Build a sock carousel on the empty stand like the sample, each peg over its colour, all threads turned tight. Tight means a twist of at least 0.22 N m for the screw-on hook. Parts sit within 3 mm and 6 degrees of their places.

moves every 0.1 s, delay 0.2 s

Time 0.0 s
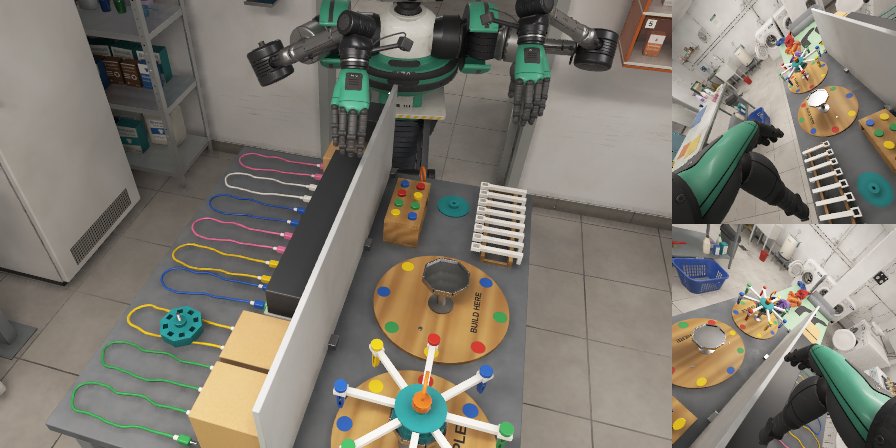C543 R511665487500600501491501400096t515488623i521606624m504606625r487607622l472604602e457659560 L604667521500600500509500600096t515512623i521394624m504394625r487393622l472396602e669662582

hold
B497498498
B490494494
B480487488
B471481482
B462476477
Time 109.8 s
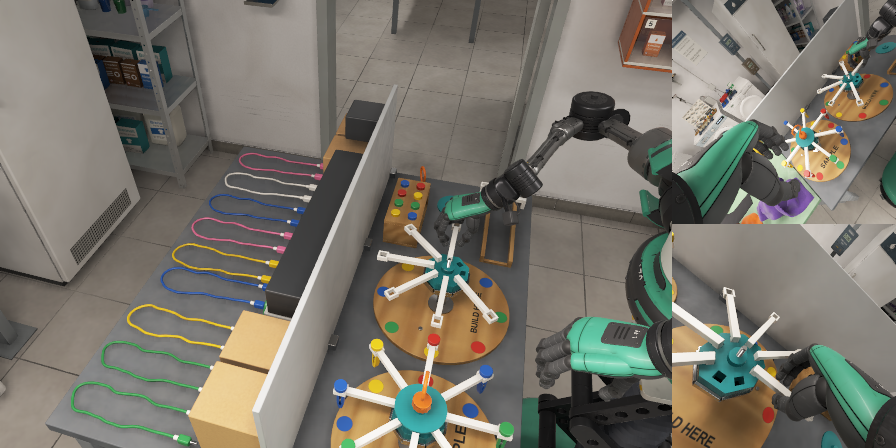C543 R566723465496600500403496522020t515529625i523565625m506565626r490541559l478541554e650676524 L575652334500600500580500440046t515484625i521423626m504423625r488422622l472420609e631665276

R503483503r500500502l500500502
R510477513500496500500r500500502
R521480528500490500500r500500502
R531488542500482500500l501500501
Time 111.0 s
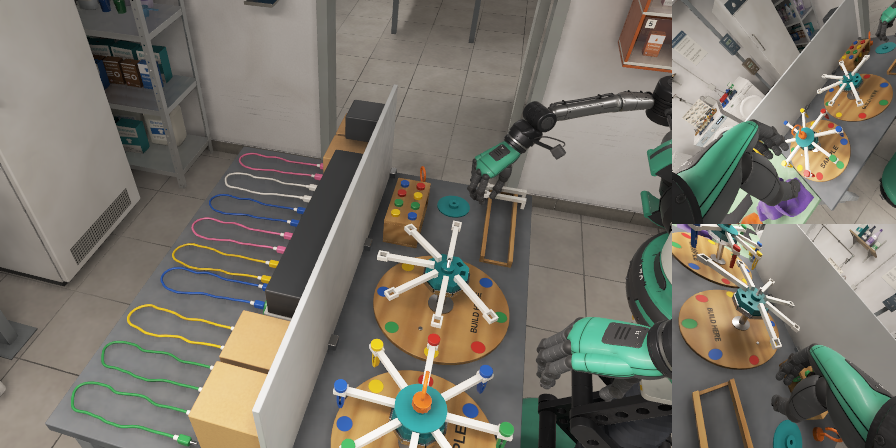C543 R592718500498600499410498456021t515529625i523565625m506565625r490541566l479539559e697666524 L575652333500600500580500440046t515484625i521423626m504423625r488422622l472420609e631665276

R537526549501465499500
R537526548501467499500
R533526543501472499500
R528525537501478499500
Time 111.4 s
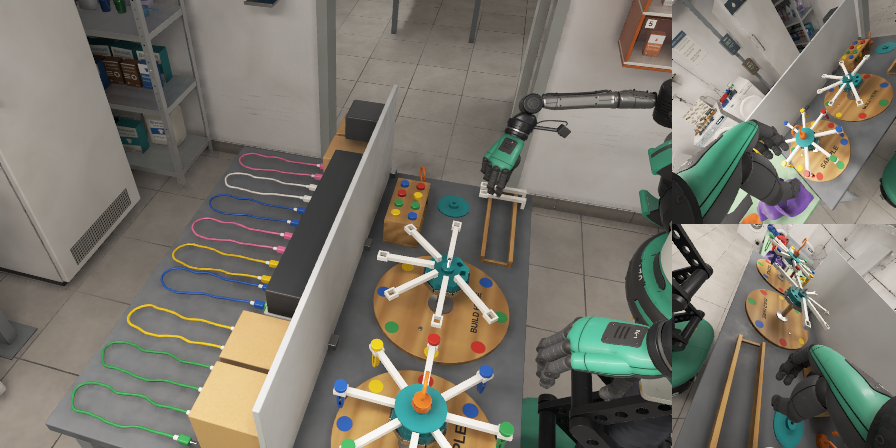C543 R607728519499600499441498419021t515529625i523565625m506565625r490541566l479539559e699667523 L575651334500600500580500440046t515484625i521423626m504423625r488422622l472420609e631665276

R520524526501486498500
R511522514501492498500
R504514505
R501506501
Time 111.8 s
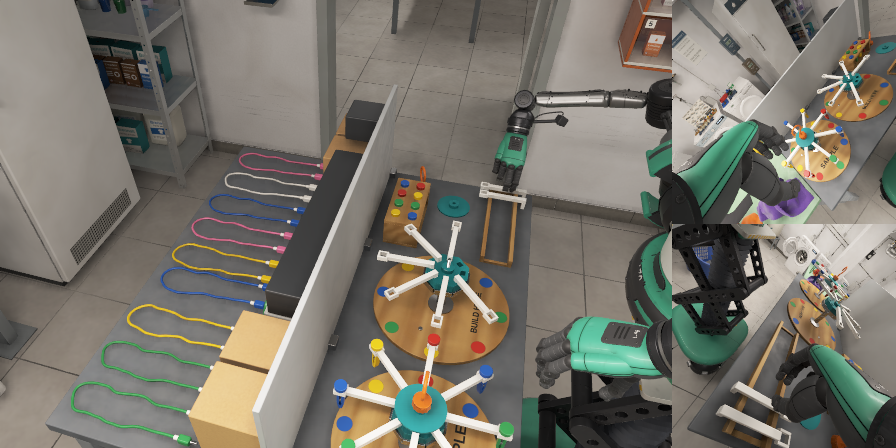C543 R618738535499600499469499405021t515529625i523565625m506565625r490541566l479539559e695668525 L575652334500600500580500440046t515484625i521423626m504423625r488422622l472420609e631665276

hold
hold
R500506500
R500513501501500500500
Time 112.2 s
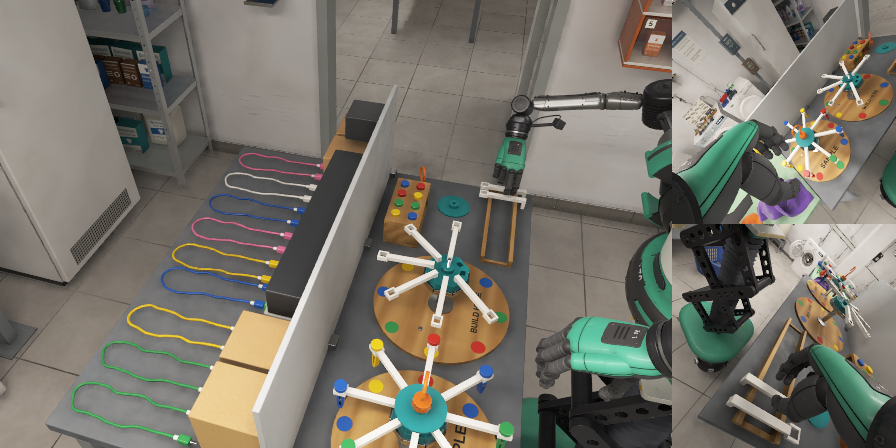C543 R619742536500600500472500404021t515529625i523565625m506565625r490541566l479539559e693669525 L575652333500600500580500440046t515484625i521423626m504423625r488422622l472420609e631665276

R500518501
R500518501
R500512500
hold
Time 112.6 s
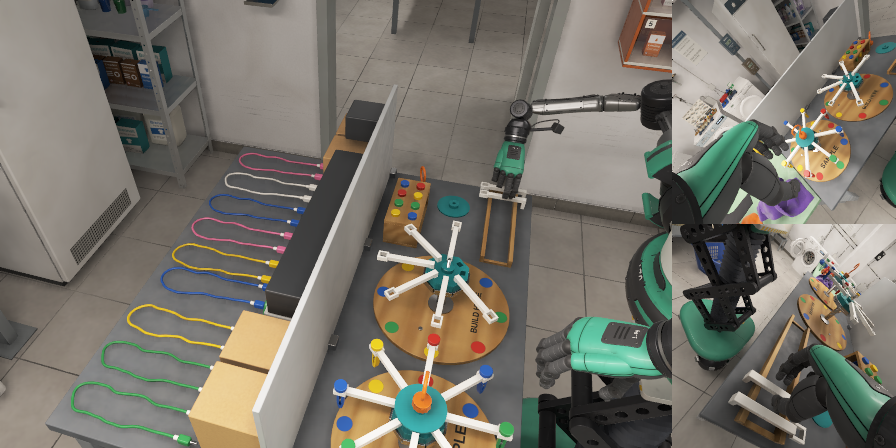C543 R619746537500600500472500404021t515529625i523565625m506565625r490541566l479539559e692670526 L575652334500600500580500440046t515484625i521423626m504423625r488422622l472420609e631665276

hold
hold
Rt500506500i500495500m500495500
hold
Rt500506500i500495500m500495500
